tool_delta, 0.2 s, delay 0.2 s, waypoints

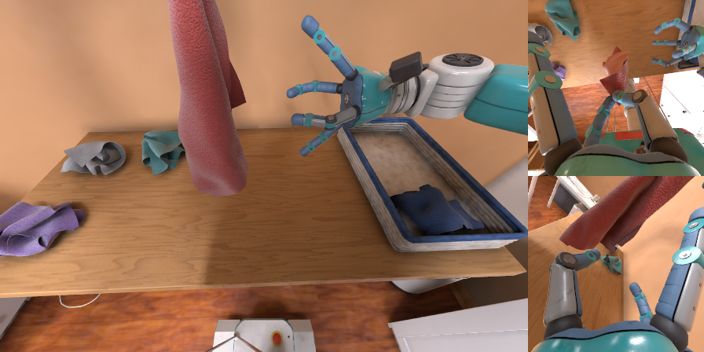R 51 144 277, -99 13 0, 0 -1 100, 63, tips 0 -37 124, 98 0 107, 0 39 123, -98 0 107. L -74 -46 249, 0 100 0, 78 0 62, 0, tips 0 3 121, 98 0 107, 0 -10 123, -99 0 106. Base. Head 0 48. Camera 354, 0 74 67, 100 0 0

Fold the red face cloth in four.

R511501533500509500499t500500500i500500500m500500500r500500500 L501500500500500500500t500495497i500500500m500512493r499500499 B501500500 E500500
